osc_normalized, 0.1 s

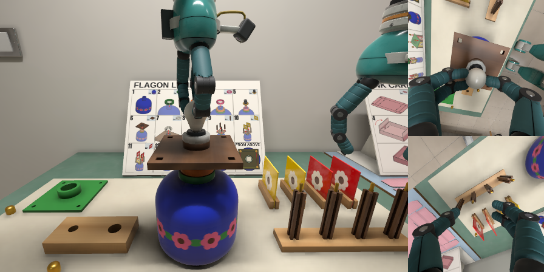R 463 -248 185, 0 0 -100, 46 89 1, 58, tips 0 -38 146, 12 36 147, -12 37 146. L 482 12 225, -1 0 -100, -98 -22 1, 24, tips 0 22 129, 12 -20 130, -12 -19 131. Base. Head 0 17. Camera 199 0 281, 96 0 -30, 0 -100 0

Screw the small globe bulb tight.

[0.000, 0.000, 0.000, 0.000, 0.000, 0.000, 0.08, 0.000, 0.000, 0.000, 0.000, 0.000, 0.000, 0.000, 0.000, 0.000, 0.000, 0.000, 0.000, 0.001, -0.004, -0.333, 0.85, 0.000, 0.000, 0.000, 0.000, 0.000, 0.000, 0.000, 0.000, 0.000, 0.000, 0.000, 0.000, 0.000, 0.000]
